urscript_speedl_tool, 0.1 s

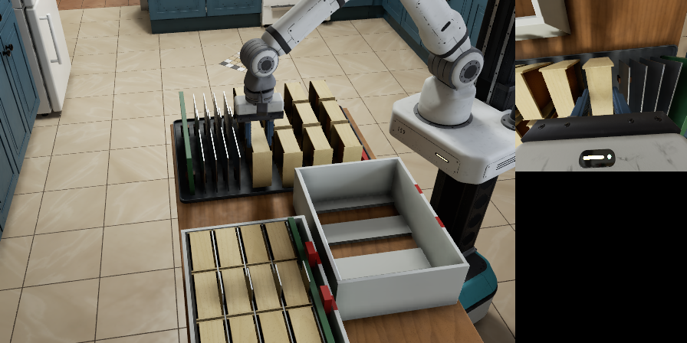R 1 755 1090, -1 100 0, -99 0 -17, 39. Base. Camera 876, 0 62 79, 100 0 0

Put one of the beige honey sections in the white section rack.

speedl(in_tool([0.000, 0.004, -0.220, 0.00, 0.00, 0.00]), a=5)
rq_move(178)
set_base([0.000, 0.000, 0.00])
